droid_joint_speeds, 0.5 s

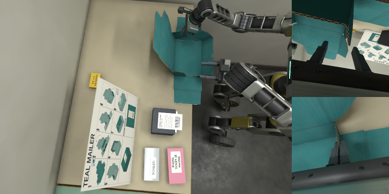R joints 38 23 -18 98 31 -108 12, 526 -231 69, 32 5 -95, 17 -99 0, 2. L joints 105 -20 -132 119 39 -108 -26, 388 -25 101, 96 4 -26, -5 100 -1, 59. Torso joints 362. Base. Camera 581 426 1011, 5 -27 -96, -97 -23 1

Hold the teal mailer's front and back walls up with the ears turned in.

[-0.30, 0.02, 0.15, 0.31, -0.11, 0.24, -0.03, 1.00, 0.00, 0.00, 0.00, 0.00, 0.00, 0.00, 0.00, 0.46, 0.000, 0.000, 0.000, 0.000]
